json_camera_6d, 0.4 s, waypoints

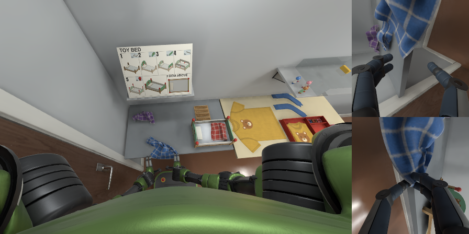R 4 322 1029, -5 -45 89, -4 -89 -45, 0, tips 0 -5 146, 12 9 147, -12 10 148. L -206 354 1009, -17 -43 89, 12 88 45, 73, tips 0 46 146, 12 -44 147, -12 -44 147. Base. Camera 1064, 0 -47 -88
{"right": {"position": [0.004, 0.322, 1.029], "rotation": [-0.998, 0.061, -0.029, -0.041, -0.891, -0.451], "gripper": 0.000, "thumb": [0.000, -0.005, 0.146], "index": [0.012, 0.009, 0.147], "middle": [-0.012, 0.010, 0.148]}, "left": {"position": [-0.206, 0.354, 1.009], "rotation": [0.978, -0.185, 0.099, 0.121, 0.882, 0.455], "gripper": 0.073, "thumb": [0.000, 0.046, 0.146], "index": [0.012, -0.044, 0.147], "middle": [-0.012, -0.044, 0.147]}, "base": [0.000, 0.000, 0.000]}

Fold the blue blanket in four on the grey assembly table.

{"right": {"position": [0.008, 0.324, 1.028], "rotation": [-0.998, 0.061, -0.029, -0.041, -0.892, -0.450], "gripper": 0.000, "thumb": [0.000, 0.008, 0.140], "index": [0.012, -0.001, 0.143], "middle": [-0.012, -0.001, 0.144]}, "left": {"position": [-0.206, 0.354, 1.009], "rotation": [0.978, -0.185, 0.099, 0.121, 0.882, 0.455], "gripper": 0.073, "thumb": [0.000, 0.046, 0.146], "index": [0.012, -0.044, 0.147], "middle": [-0.012, -0.045, 0.147]}, "base": [0.000, 0.000, 0.000]}
